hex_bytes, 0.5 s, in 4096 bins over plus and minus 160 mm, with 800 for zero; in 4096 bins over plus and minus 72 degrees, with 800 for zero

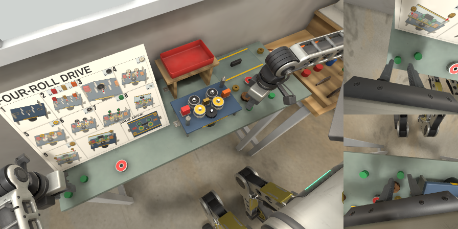R 273 580 344, 0 100 0, -73 0 -68, 36. L -350 578 44, 0 100 1, 91 0 41, 37. Camera 624, -4 89 46, 100 4 0

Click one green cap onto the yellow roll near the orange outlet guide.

800800800800800800AC07F37A2828800800800A95
